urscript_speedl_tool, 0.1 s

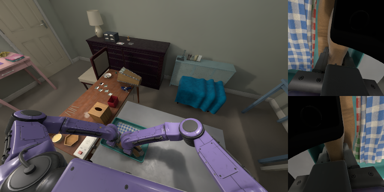R -87 775 171, 1 100 0, 37 0 93, 38. L -203 774 216, 0 100 0, -36 0 -93, 38. Base. Camera 795, 0 75 66, 100 0 0

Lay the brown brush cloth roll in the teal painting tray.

speedl(in_tool([0.000, 0.000, 0.000, 0.00, 0.00, 0.00]), a=5) # right
rq_move(152) # right
speedl(in_tool([0.000, 0.000, 0.000, 0.00, 0.00, 0.00]), a=5) # left
rq_move(151) # left
set_base([0.000, 0.000, 0.00])
